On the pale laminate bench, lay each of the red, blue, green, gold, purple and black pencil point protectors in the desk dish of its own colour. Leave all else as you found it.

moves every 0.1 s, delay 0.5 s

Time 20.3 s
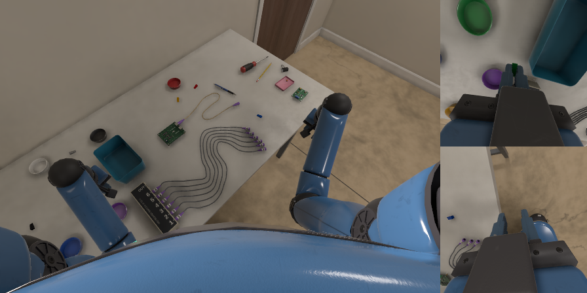C562 R589679363507598519575508434030e560648281 L390682304490599511558497582009e444652242 E494562

L488503497
L497501499500500500500
hold
L500499500
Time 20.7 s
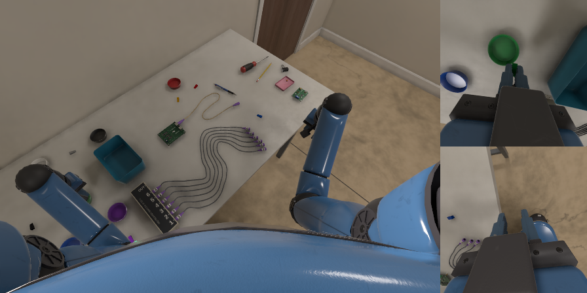C562 R589679363507598519575508434030e560648281 L371687299493600506559499581009e435651250 E494562

L500503500
L500514500
L500522500
L500521500
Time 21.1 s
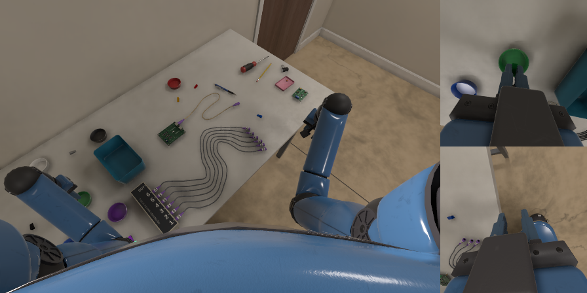C562 R589679363507598519575508434030e560648281 L367688298493600505559500581009e433651251 E494562

L500517500
L500511500
L500506500
L500503500
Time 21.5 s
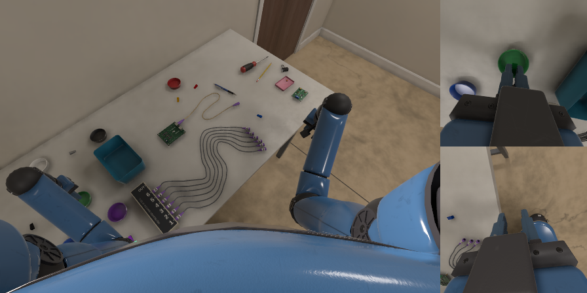C562 R589679363507598519575508434030e560648281 L367692298494600505559500581009e434651250 E494562

hold
hold
L500499500500500500510
hold
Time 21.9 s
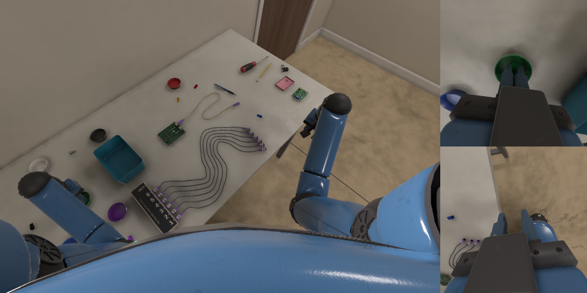C562 R589679363507598519575508434030e560648281 L367699298494600505559500581009e435651249 E494562

hold
hold
hold
L500492500
L500482500
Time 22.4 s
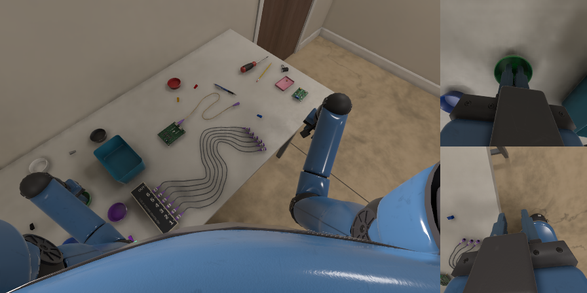C562 R589679363507598519575508434030e560648281 L367699298494600505559500581010e435651249 E494562

L495476497500501500500
L489474493500502500500
L479478487500504500500
L469484482500506499500
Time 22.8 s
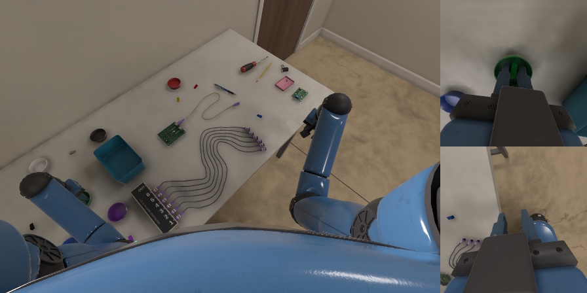C562 R589679363507598519575508434030e560648281 L367699298494600505559500581019e435651249 E494562

L464490478500506499500
L462494477499507500500
L462499477499507501500
L462503477500507501500
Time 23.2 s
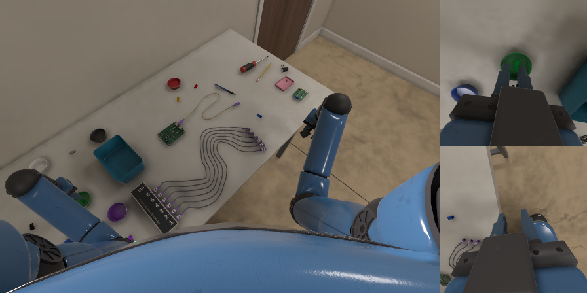C562 R589679363507598519575508434030e560648281 L363688296493600505561500579019e430651251 E494562

L464506478500506500500
L467507480500505500500
L473507484500504501500
L479506488499503501500
